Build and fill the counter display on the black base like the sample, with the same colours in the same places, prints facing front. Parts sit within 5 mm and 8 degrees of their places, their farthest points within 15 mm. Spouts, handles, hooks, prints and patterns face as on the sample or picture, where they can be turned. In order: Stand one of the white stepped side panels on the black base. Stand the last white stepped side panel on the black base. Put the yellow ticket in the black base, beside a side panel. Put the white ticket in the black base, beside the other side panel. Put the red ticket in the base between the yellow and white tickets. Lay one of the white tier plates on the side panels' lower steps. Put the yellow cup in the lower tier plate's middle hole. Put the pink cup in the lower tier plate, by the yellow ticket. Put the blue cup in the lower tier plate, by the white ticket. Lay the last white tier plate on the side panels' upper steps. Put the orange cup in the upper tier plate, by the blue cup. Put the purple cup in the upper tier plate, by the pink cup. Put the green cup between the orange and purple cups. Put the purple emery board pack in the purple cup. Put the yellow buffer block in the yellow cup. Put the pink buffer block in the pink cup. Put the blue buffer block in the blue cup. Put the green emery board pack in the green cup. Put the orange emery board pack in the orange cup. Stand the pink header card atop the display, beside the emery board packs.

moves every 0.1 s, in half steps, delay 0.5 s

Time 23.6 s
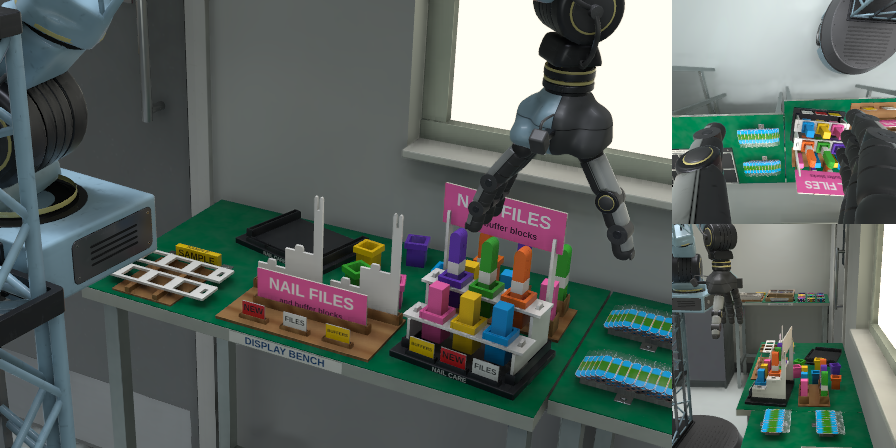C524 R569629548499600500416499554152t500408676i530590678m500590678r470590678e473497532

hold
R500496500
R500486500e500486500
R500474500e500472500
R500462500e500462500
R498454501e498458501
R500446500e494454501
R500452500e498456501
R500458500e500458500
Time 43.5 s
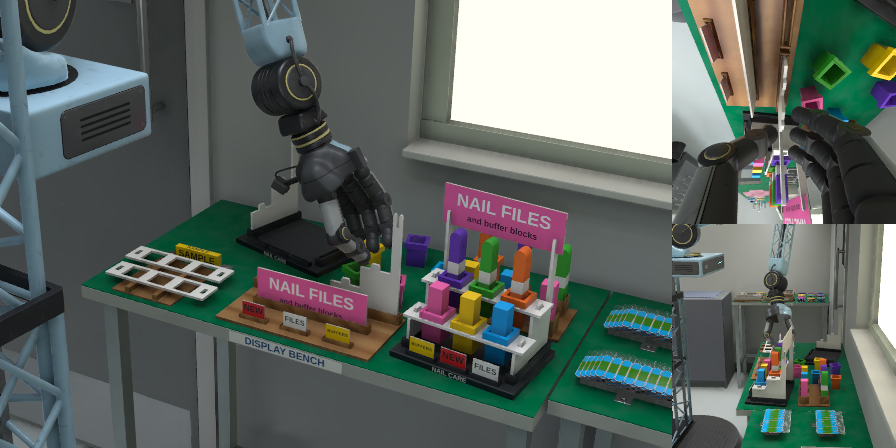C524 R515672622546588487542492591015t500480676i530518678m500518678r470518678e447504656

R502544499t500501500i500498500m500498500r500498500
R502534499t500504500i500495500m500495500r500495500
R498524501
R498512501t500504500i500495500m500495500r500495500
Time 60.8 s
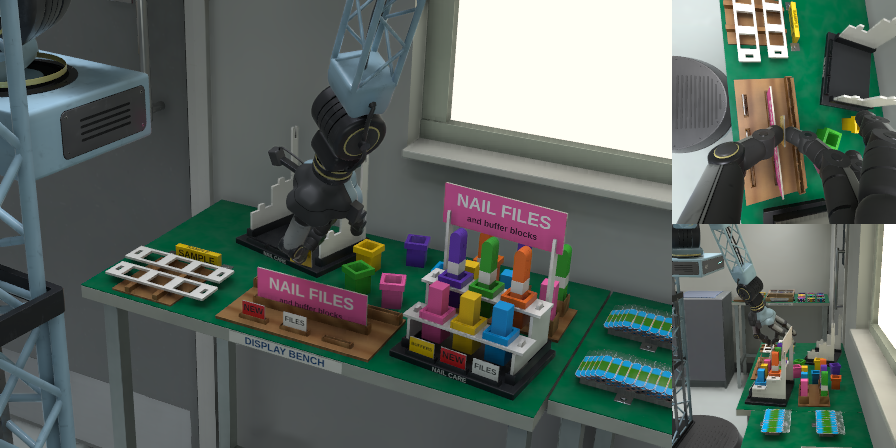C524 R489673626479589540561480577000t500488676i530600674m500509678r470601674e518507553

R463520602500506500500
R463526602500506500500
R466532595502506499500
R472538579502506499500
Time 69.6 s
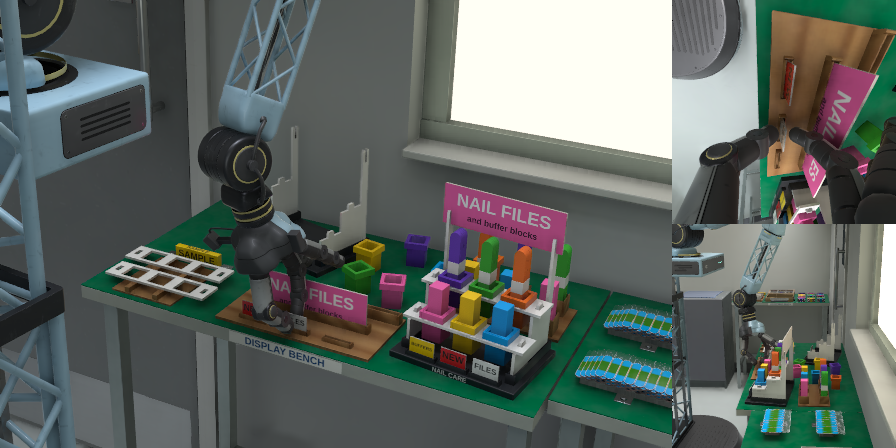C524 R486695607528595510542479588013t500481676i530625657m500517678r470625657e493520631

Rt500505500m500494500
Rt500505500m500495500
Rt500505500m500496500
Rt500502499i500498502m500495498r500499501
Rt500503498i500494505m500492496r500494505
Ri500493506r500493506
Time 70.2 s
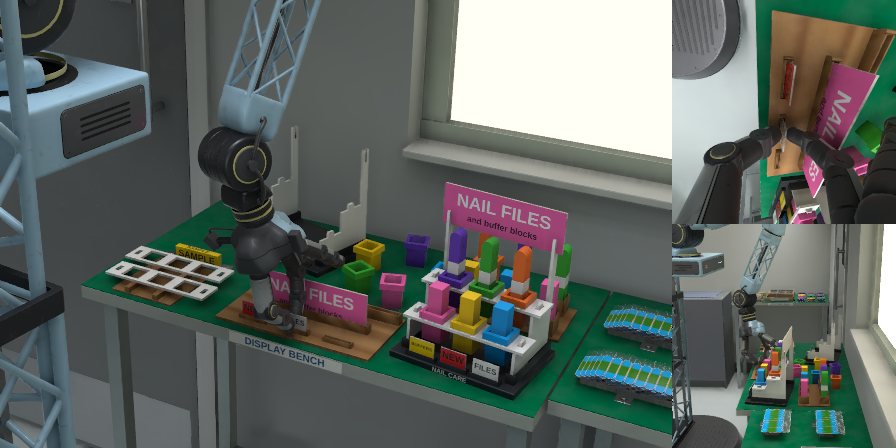C524 R486695607528595510542479588003t500486676i530625657m500512678r470625657e493520631

Rt500506498i500493506m500490496r500493506
R500498500i500492506m500491497r500492506
R500486500i500492506r500492506
R500468500
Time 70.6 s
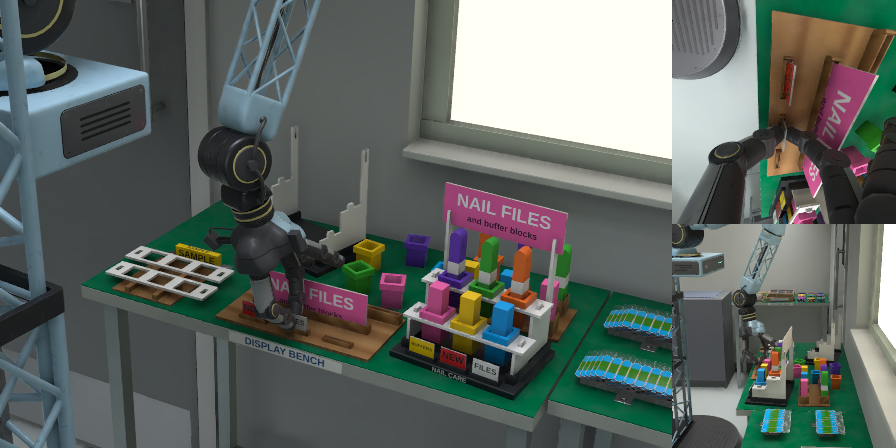C524 R486695607528595510542479588000t500488676i530623658m500509679r470623658e493520631

R500440504i500493504r500494504e480428480
R499420516e463402477
R494418540500502500500i500495503r500496502
R489430567500506500500i500494503r500496502
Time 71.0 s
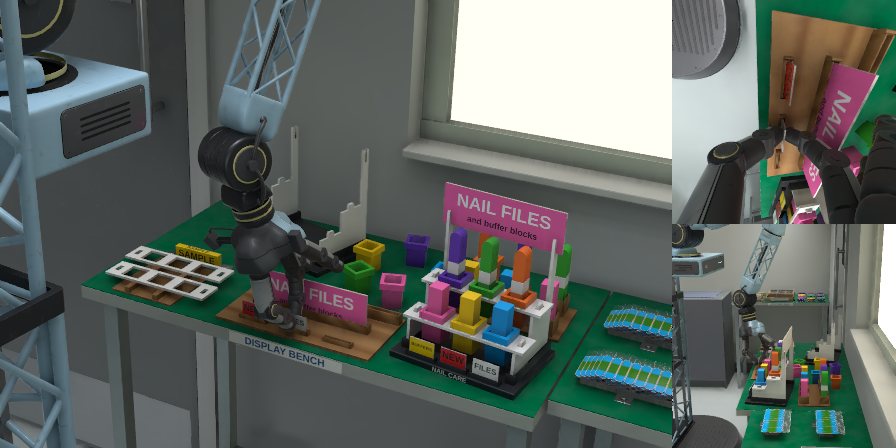C524 R486694607528595510542479588000t500488676i530615665m500509678r470615665e493519631

R484454591498510501500
R480474601498512501500i500495502r500495503
R478488607500512500500
R481494608500512500500
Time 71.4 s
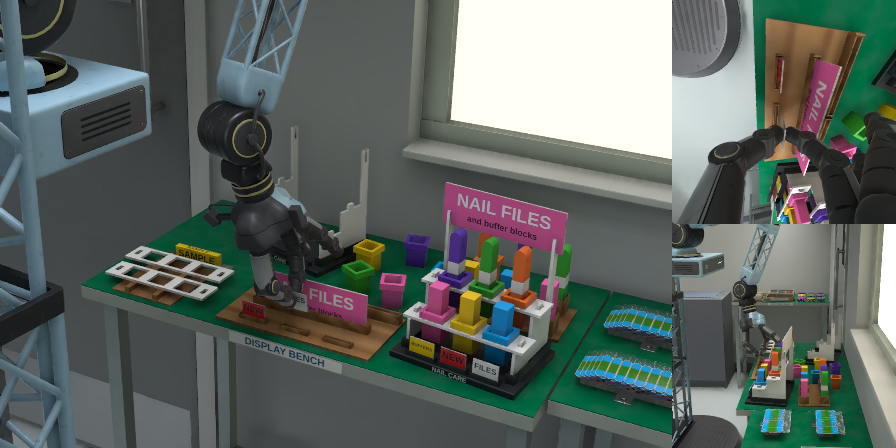C524 R486680610528595510542478588000t500488676i530607670m500509679r470608670e485500628

R489504606500512500500
R500512607500512500500
R516524603499512498500
R527536593501512497500
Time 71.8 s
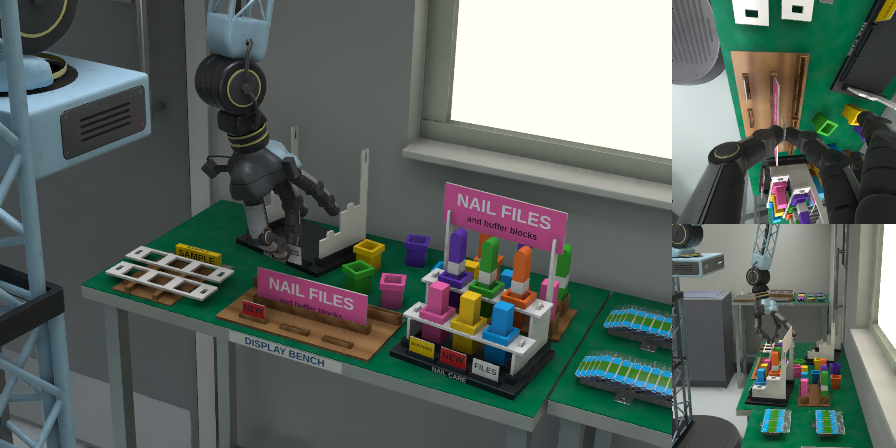C524 R482671632529595507550479584000t500488676i530600673m500509679r470603673e464490637

R525552570502512499500
R520560544502510499500
R512552521502506499500
R503534507
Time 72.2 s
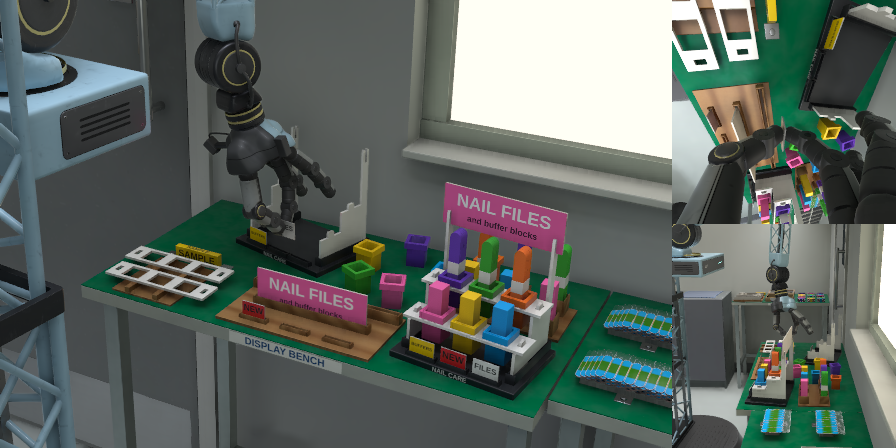C524 R481673652529596504557479580000t500488676i530600673m500509679r470601674e445493650

R500516500500502500500
hold
hold
hold
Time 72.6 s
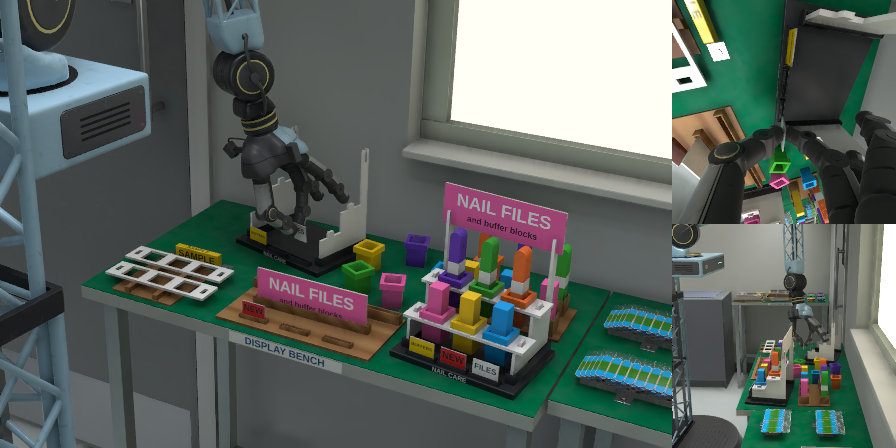C524 R486685666530595502563479575000t500488676i530600673m500509679r470601674e441506659

hold
hold
R500508500501500497500
R502516499
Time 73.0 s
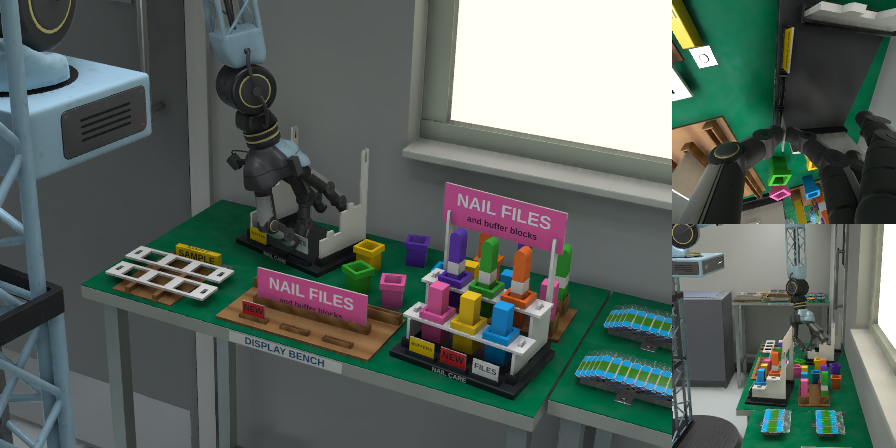C524 R486688666530595501564479574000t500488676i530600673m500509679r470601674e441508660

R502518499
R503518501
R501518502
R501516502t500504498m500493497
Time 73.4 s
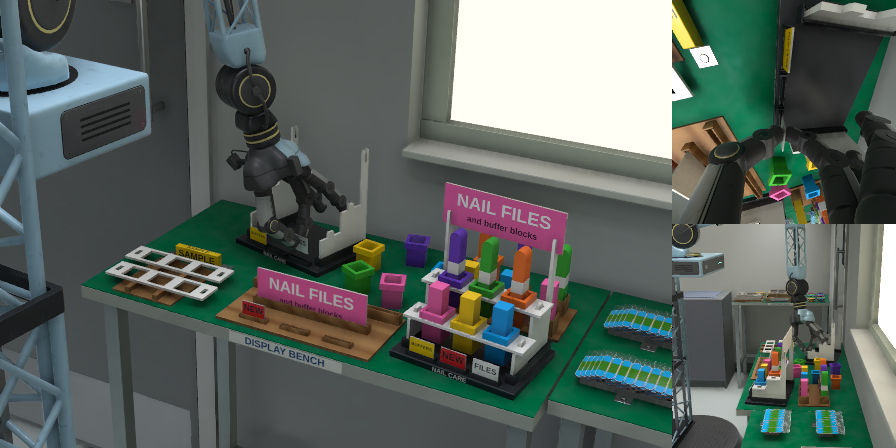C524 R486688666530595502564479574000t500488676i530600673m500509679r470601674e441509661

Rt500502499m500498499
Rt500499500m500501500
hold
Rt500499500m500501500
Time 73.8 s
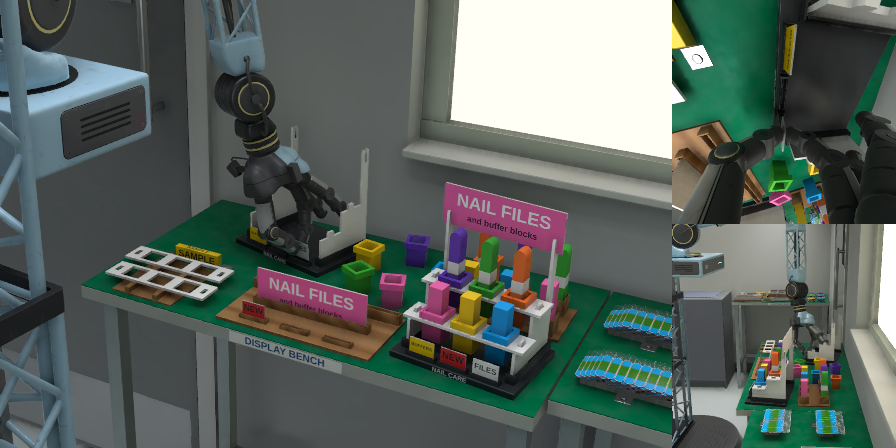C524 R487692666531595502564478574000t500488676i530600673m500509679r470601674e443513662

Rt500499500
Rt500496500m500503500
Rt500492499i500508496m500506499r500508495
Rt500493499i500514492m500506499r500515490
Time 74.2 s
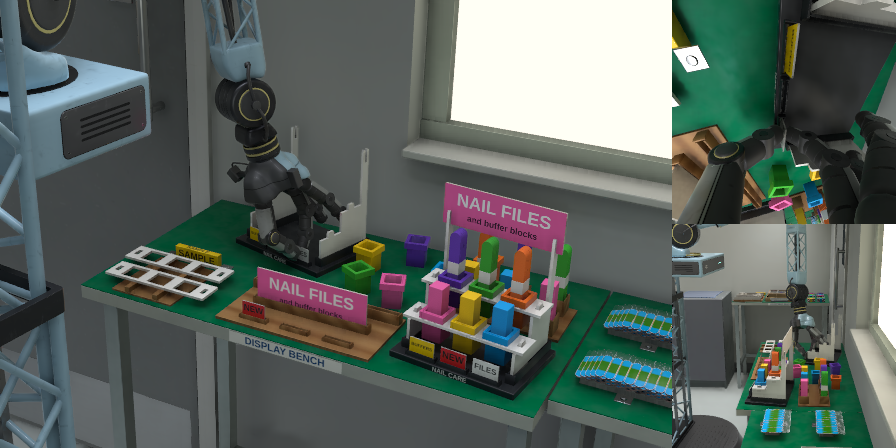C524 R487693666531595502564478574000t500487676i530600673m500510679r470601674e443514662

Rt500497500i500515490r500516489
Ri500514490r500515489
Ri500511492r500510492
Rr500507495
